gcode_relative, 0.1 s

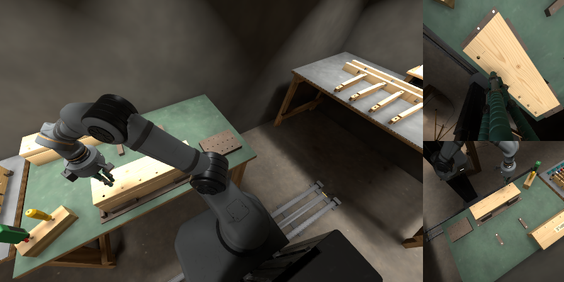R 477 366 210, -1 -1 -100, 100 1 -1, 8. Base. Camera 6 132 865, 55 -30 -78, -48 -88 0

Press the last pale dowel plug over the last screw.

G91 G1 X-1.5 Y16.1 Z-4.5 A0.0 B0.0 C0.0 S0.0
